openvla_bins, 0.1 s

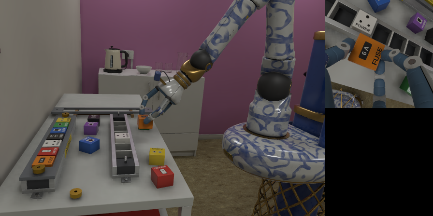R -54 24 824, -72 69 5, -18 -26 95, 32, tips 0 -49 148, 9 7 147, -9 7 147. Base. Camera 1214, 6 -96 -28

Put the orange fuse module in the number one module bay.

127 130 122 127 142 134 31 128 128 128 128 128 128 128 128 128 128 128 128
